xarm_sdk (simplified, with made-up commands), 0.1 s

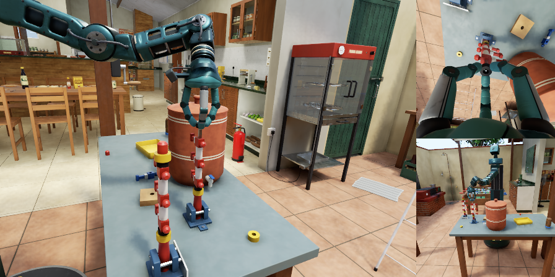R 636 -200 305, 0 0 -100, 11 99 0, 19, tips 0 -17 152, 16 9 152, -15 9 153. Base. Camera 492 -815 456, 25 92 -30, 97 -25 4
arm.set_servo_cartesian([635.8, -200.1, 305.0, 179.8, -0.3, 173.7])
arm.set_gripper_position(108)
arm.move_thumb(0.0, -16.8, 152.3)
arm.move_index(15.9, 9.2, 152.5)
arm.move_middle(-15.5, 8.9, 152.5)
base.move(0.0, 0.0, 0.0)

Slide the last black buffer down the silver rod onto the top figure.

arm.set_servo_cartesian([636.0, -199.2, 295.9, 179.9, -0.2, 173.8])
arm.set_gripper_position(23)
arm.move_thumb(0.0, -11.5, 150.2)
arm.move_index(9.2, 5.1, 149.1)
arm.move_middle(-8.7, 4.9, 149.1)
